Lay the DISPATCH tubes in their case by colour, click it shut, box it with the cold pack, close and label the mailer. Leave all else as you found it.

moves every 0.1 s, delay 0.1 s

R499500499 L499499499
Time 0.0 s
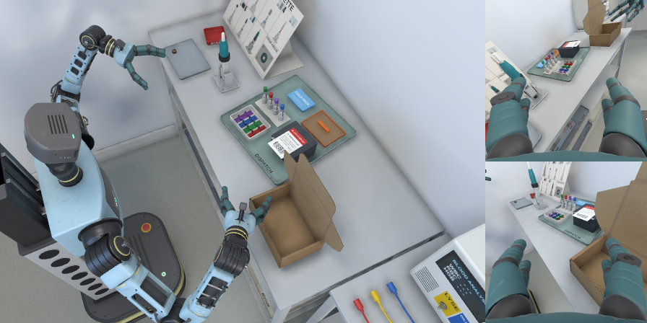C559 R507755369517539590597506478112t519434631i519566631m481566631r481434631e459794293 L428744488589533468458529414112t519566631i519434631m481434631r481566631e335786490

R499498499 L499498499
R499493499e500494500 L499493499e500494500
R499486500e500487500 L499487500e500487500
R499479500e500479500 L499479500e500479500
R499472500e501473500 L499472500e500473501
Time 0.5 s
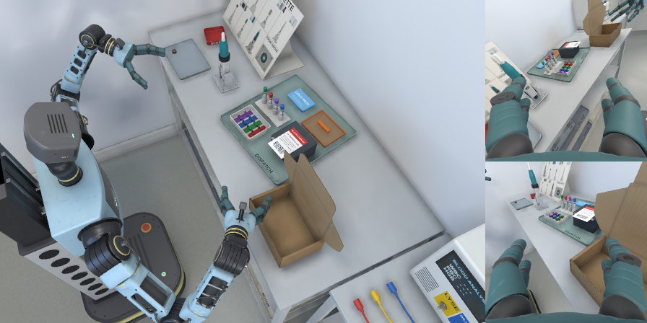C559 R507752369517539590597506478112t519434631i519566631m481566631r481434631e459791293 L428741488589534468458529414112t519566631i519434631m481434631r481566631e335783491

R500467499e503469500 L499467499e501468502
R500465499e503468500 L499465499e501467503
R500467499e502469500 L499467499e500468502
R499471499e500471500 L499471499e500471500
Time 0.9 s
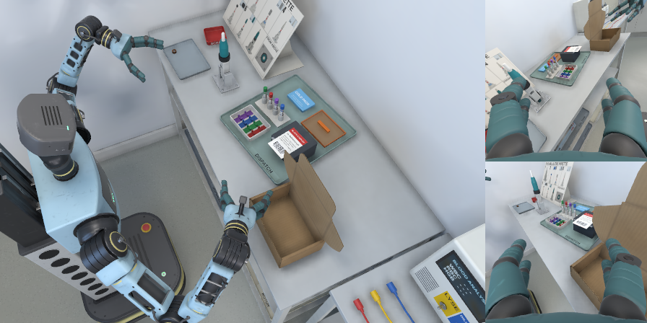C559 R507743369517539590597506478112t519434631i519566631m481566631r481434631e460781293 L428732488589534468458529414112t519566631i519434631m481434631r481566631e335773491

R499472499e499472500 L499472499e500472499
R499470499e500471500 L499470499e500470500
R499470500e500471500 L500470499e500471500
R499471500e500471500 L500470500e500471500
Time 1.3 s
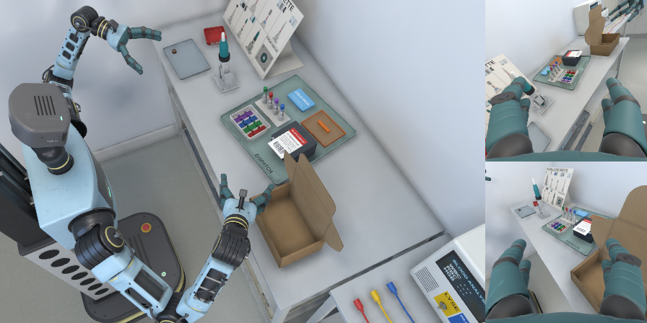C559 R507734369517539590597506478112t519434631i519566631m481566631r481434631e460772293 L428723488589534468458529414112t519566631i519434631m481434631r481566631e335764491

R499470500e500471500 L499470500e500471500
R499471499e500471500 L499471500e500471500
R499470499e500471500 L499471499e500471500
R499471499e500471500 L499471499e500471500
